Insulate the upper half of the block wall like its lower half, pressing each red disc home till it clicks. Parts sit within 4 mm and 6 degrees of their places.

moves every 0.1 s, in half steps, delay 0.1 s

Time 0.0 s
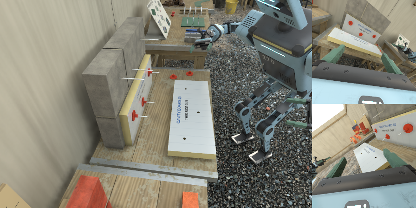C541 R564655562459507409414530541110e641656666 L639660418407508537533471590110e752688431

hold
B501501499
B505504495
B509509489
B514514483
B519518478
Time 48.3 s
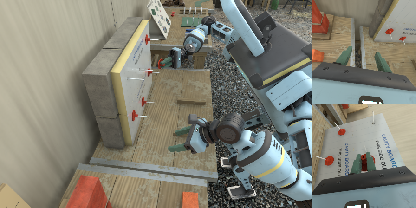C541 R501642495426502432498400499015e582625596 L510646364426562528536500593068e609648316

R510500552500510500500 B498501524
R510500554500510500500 B498502524
R510500552500510500500 B498502525
R508500550500510500500 B498502524
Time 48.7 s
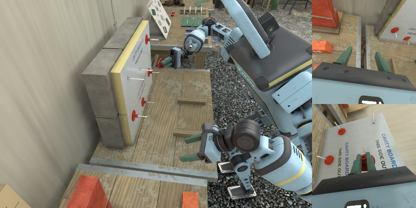C541 R501642495426502433498400499015e583627596 L518646354425562522529500596068e621648313

R508500552500510500500 B498502524
R508500552500508500500 B498502523
R509500548500508500500 B498502523
R509500546500508500500 B498502522
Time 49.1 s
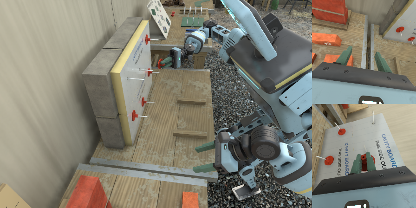C541 R501642495426502432498400499015e585631595 L527646344423562517522500598068e633648311

R509500544500508500500 B498502521
R507500544500508500500 B499501520
R506500541500508500500 B499501520
R506502539500508500500 B499501519
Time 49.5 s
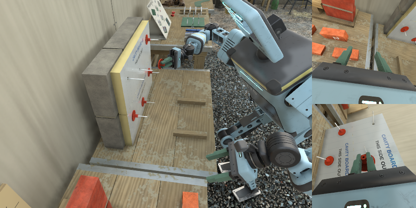C541 R501642495427502432498400499015e587635594 L535646337422562513516500599068e643648310

R506500537500508500500 B498502517
R507500533500506500500 B498502515
R505500531500506500500 B499501514
R503500529500506500500 B499501513
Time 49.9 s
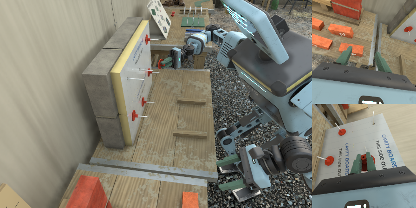C541 R501642494427502432498400499015e589637592 L542646331422562508511500599068e652648310

R502500525500504500500 B499501512
R505498521500504500500 B499501510
R503500517 B499500508
R502502514500502500500 B500500506
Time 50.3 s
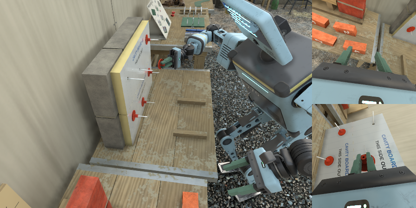C541 R501642494426502432498400499015e591636591 L548646326421562505507500600068e658648310

R500500510500502500500 B500500505
R501500504 B500501504
R502500502
hold
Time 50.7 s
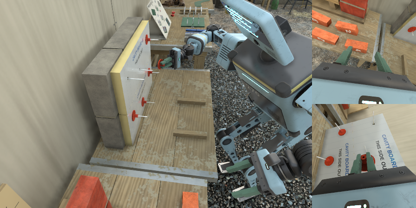C541 R501642494427502432498400499015e591636590 L550646325421562504505500600068e660648310

hold
hold
hold
R499498492496496501500
R499498484493492503500
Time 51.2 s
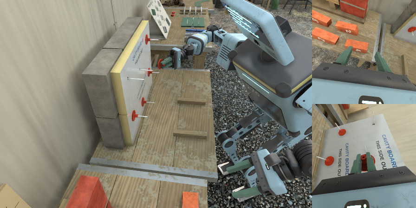C541 R501642494427502432498400499015e591636590 L550646325421562504505500600068e660648310

R495498479491488503500
R496498477489486502500
R498498475489486504500e480538489
R498498475489488504500
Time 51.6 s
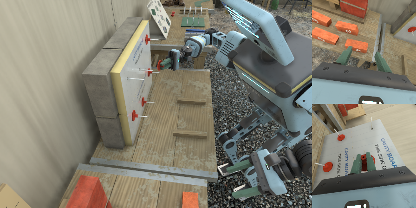C541 R500642490432497426500400505015e588643589 L550646325421562504505500600068e660648310

R498500475489488502500
R497498479489488502500
R498498477491486503500
R497498471489484504500
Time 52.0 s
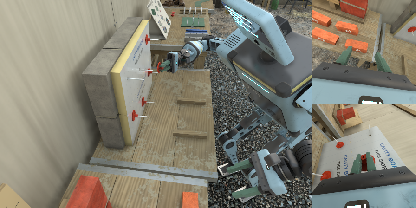C541 R500642485439489421501401513015e584654586 L550646325421562504505500600068e660648310

R495498467485482506500
R497496471487484504500
R499496480491490503500
R502498490496496501500
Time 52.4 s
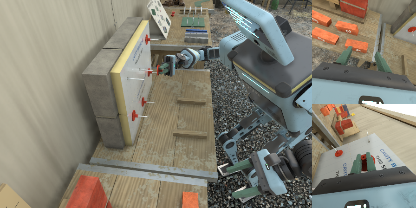C541 R499641479450480416502403522015e580670577 L550646325422562504505500600068e660648310

hold
hold
hold
hold
R494498501
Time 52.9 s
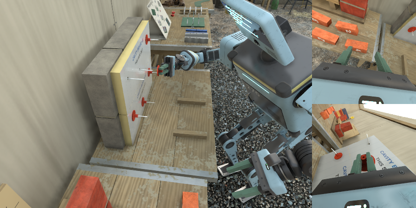C541 R499641477451478415502403524015e579673576 L550646325421562504505500600068e660648310

R490498500500498500500
R484498501
R477498502500498500500
R477500502
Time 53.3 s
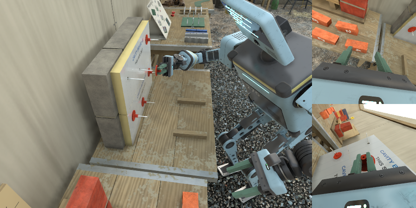C541 R496641478452478415502403524015e578673575 L550646325421562504505500600068e660648310

R481500503
R483500503
R481500503
R481500503
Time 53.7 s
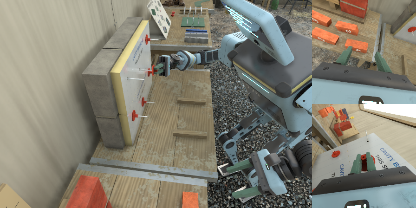C541 R492641478453478415502403524015e575674573 L550646325421562504505500600068e660648310

R481500503
R477500504
R473500506
R471498505
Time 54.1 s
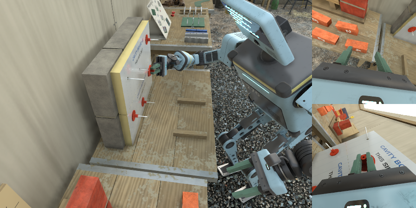C541 R487641479453478415502403524015e572675571 L550646325421562504505500600068e660648310

R473498506
R477498504
R483498503
hold
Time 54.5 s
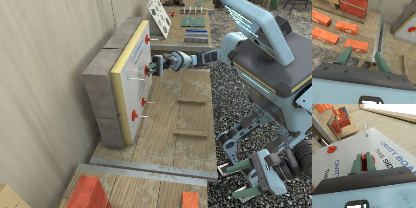C541 R482641480453478415502403524015e569675569 L550646325421562504505500600068e660648310

hold
hold
R500498502500500500513
hold
hold
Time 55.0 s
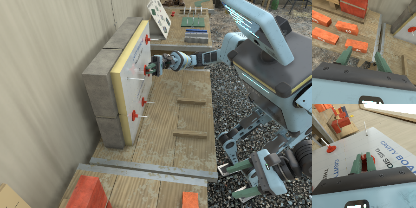C541 R481641480453478415502403524021e568675568 L550646325421562504505500600068e660648310

hold
R500502500500502500500
R500502500498506500500
R500500500498512498500
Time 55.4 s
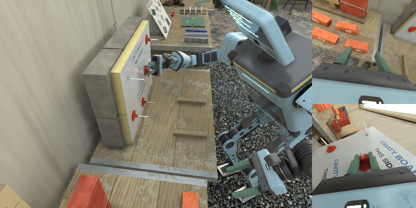C541 R481641480453478415502403524028e568675568 L550646325421562504505500600068e660648310

R500500500496518497500
R500500500494522497500
R500502500495526495500
R502502502495524495500
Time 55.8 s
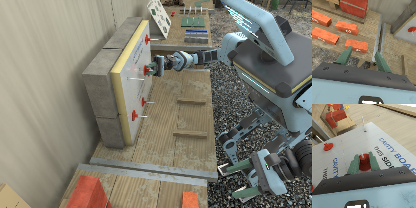C541 R481641480442477422503404526028e570672572 L550646325421562504505500600068e660648310

R502500502495522495500
R500502502494518497500
R500500502498512498500
R500500502498506498500
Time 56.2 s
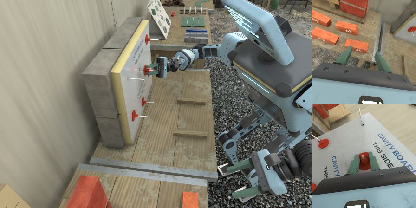C541 R482641480429476434505405529028e569663576 L550646325421562504505500600068e660648310

R500500502
R500502500500500500500
hold
R500500500500500500472
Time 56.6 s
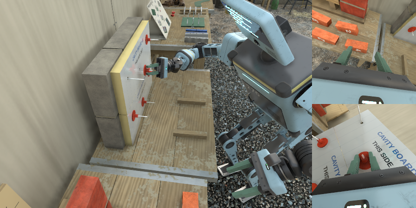C541 R482641481427476436505405530028e569661577 L550646325421562504505500600068e660648310

hold
hold
hold
hold
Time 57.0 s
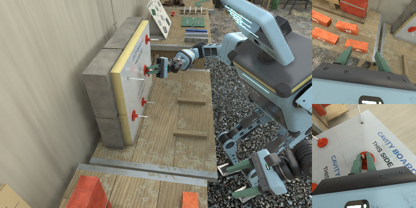C541 R482641481427476436505405530015e569661577 L550646325421562504505500600068e660648310

hold
R488500502
R477498502
R469500503
R467500505
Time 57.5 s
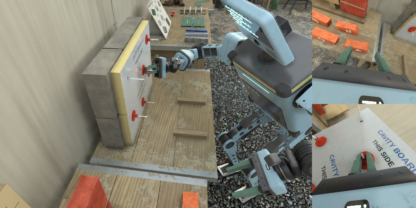C541 R478641481427476436505405530015e568662576 L550646325421562504505500600068e660648310

R469500505
R475500504
R475500504
R468500507
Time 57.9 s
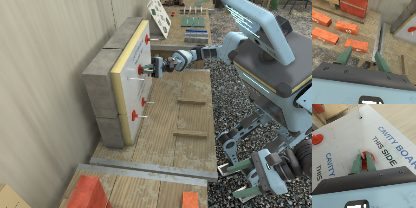C541 R474641482428476435505405530015e566664573 L550646325421562504505500600068e660648310

hold
hold
hold
R483500503
R494500501498506500525
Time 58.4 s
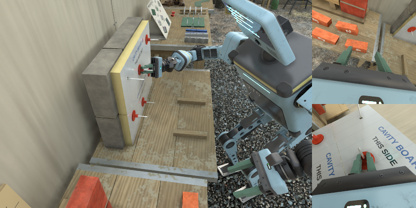C541 R474641482429476434504405529015e566665573 L551646325421561504505500600068e660648310

R498500500
hold
hold
hold
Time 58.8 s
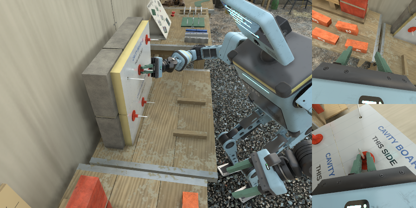C541 R474641482428476435504405530015e566664574 L550646325421562504505500600068e660648310

hold
hold
R500498500
R502500502
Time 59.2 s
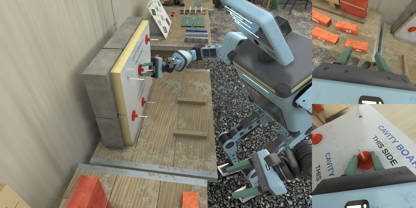C541 R474641482427476436505405530040e565664573 L550646325421562504505500600068e660648310

R513504508495498495500
R523506518489496490500
R535508536484496485500
R542510551480496483500
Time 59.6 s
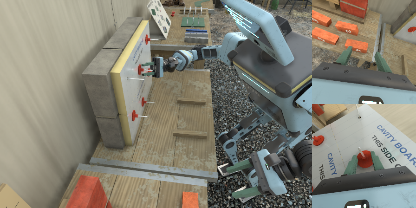C541 R476641483427476436502406533040e568665575 L550646325421562504505500600068e660648310

R544510568479496482500
R539506583480498483500
R533502596484502483500
R530498604486502486500
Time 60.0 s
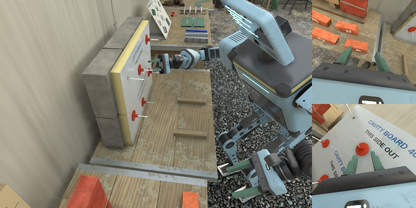C541 R485643498426477437488412547040e585669580 L550646325421562504505500600068e660648310

R525498609488504488500
R521496613490506488500
R517494612492506489500
R515494612494508489500e556484507
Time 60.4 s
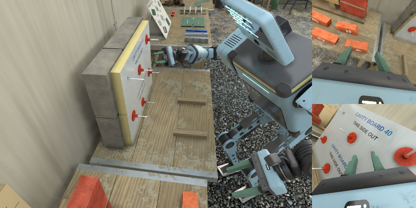C541 R490643518422479441481418554040e603670582 L550646325421562504505500600068e660648310

R514494614492510487500e551478508
R514494614489510482500e547466512
R511494609487514480500e542454515
R509494597486516475500
